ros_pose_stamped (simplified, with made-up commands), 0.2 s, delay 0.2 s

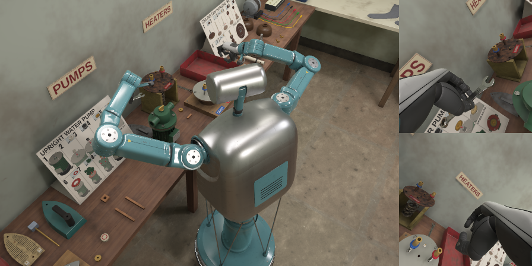R 536 -270 334, 41 8 -91, 89 19 42, 5, tips 18 32 106, 18 62 108, 6 43 74. L 543 263 323, 5 0 -100, -100 3 -5, 8, tips 15 -35 124, 24 -58 125, 6 -58 125. Base. Camera -565 659 1347, 55 -39 -74, -58 -82 0
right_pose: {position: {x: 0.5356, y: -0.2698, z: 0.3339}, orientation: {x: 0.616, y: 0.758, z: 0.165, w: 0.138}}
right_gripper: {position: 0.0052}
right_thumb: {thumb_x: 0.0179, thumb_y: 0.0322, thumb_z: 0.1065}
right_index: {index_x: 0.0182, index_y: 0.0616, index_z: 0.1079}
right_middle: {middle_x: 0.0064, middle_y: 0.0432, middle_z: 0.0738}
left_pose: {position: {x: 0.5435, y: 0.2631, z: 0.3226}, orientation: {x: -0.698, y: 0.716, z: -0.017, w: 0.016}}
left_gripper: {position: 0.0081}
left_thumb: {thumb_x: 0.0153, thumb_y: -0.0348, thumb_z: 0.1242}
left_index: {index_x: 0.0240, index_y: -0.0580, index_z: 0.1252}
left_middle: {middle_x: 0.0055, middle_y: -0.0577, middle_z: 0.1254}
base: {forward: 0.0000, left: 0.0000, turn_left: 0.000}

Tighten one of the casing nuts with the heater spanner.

right_gripper: {position: 0.0048}
right_thumb: {thumb_x: 0.0176, thumb_y: 0.0321, thumb_z: 0.1068}
right_index: {index_x: 0.0182, index_y: 0.0609, index_z: 0.1081}
right_middle: {middle_x: 0.0063, middle_y: 0.0432, middle_z: 0.0732}
left_pose: {position: {x: 0.5671, y: 0.2447, z: 0.2680}, orientation: {x: -0.564, y: 0.826, z: -0.019, w: 0.013}}
left_gripper: {position: 0.0000}
left_thumb: {thumb_x: 0.0173, thumb_y: -0.0557, thumb_z: 0.1163}
left_index: {index_x: 0.0217, index_y: -0.0479, index_z: 0.1215}
left_middle: {middle_x: 0.0052, middle_y: -0.0479, middle_z: 0.1205}
